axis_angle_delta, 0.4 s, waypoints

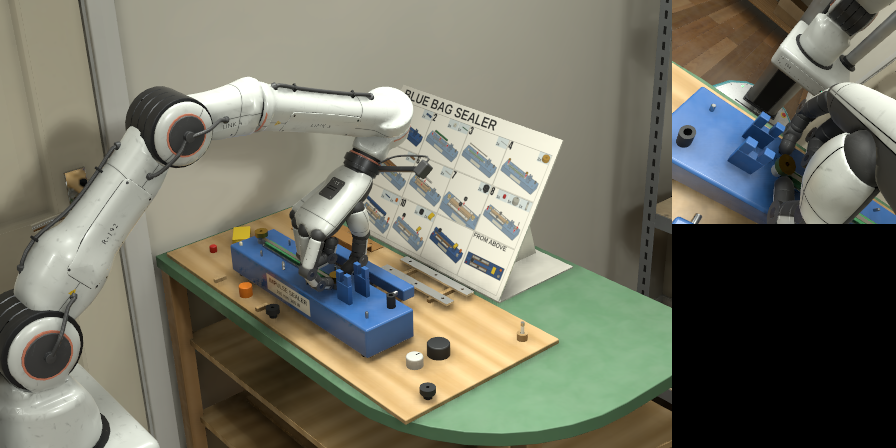R 583 -11 77, -2 0 -100, -100 0 2, 14, tips 19 42 154, 31 90 157, 9 63 99, -14 59 88, -30 57 79. Base. Camera -321 -1293 960, 52 73 -44, 80 -60 -5

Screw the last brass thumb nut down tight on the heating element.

position: -0.1 0.0 0.1; rotation: 0.81 0.59 -0.06 0.2; gripper: 0.0; thumb: -0.8 1.2 -0.1; index: 0.8 -1.1 -0.2; middle: 0.0 0.0 0.0; ring: 0.0 0.0 -0.1; little: 0.0 0.0 0.0
base: 0.0 0.0 0.0
